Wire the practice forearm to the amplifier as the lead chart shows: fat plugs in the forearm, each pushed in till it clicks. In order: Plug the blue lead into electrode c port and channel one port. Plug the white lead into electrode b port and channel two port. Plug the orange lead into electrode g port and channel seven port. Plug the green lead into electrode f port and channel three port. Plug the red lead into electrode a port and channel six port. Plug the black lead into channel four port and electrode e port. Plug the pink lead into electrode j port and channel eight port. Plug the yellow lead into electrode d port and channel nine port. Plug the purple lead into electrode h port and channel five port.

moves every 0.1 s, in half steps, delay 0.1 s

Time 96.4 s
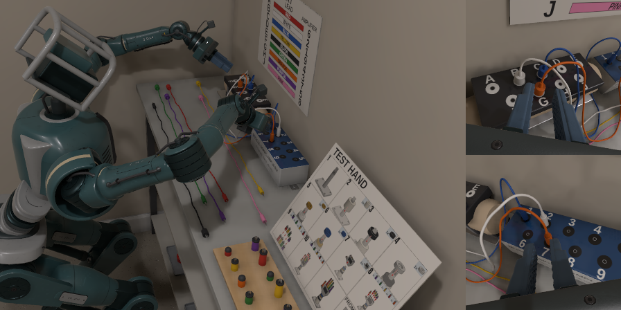C534 R530708586549563560579498438017e480669483 L502701673581553477473499404023e388697684

R443468450466482506500e472474478 L420470525524516525500e477470497
R446480451464482506500 L423484524525518527500
R450490454463484507500 L430494525525518527500
R453494456463484507500 L432500526525516527500
R456500459464482506500 L436504525524516525500
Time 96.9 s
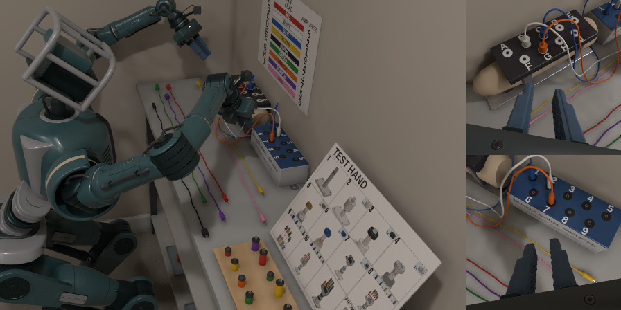C534 R516701573537582544587486453017e474663477 L482695679564574479458512410023e381691683

R458504459465482508500 L438510525524518525500
R460508460465484508500 L440514526525518527500
R462510462464484506500 L442516526525516527500
R462514462464484506500 L444518525524516525500
R464518461464484506500 L444522525524516525500
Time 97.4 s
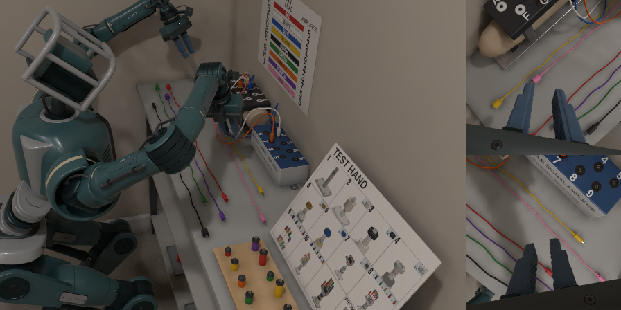C534 R505702563527594522594480472017e472660478 L466698686543590489441519422023e379688683

R467518463464484506500e491484516 L446524525525518527500
R469520464464484506500 L448526524525516527500
R469522464464484506500 L449530526525516527500
R471526464465484508500 L451532528524516525500
R471528464465484508500 L453534527524516525500
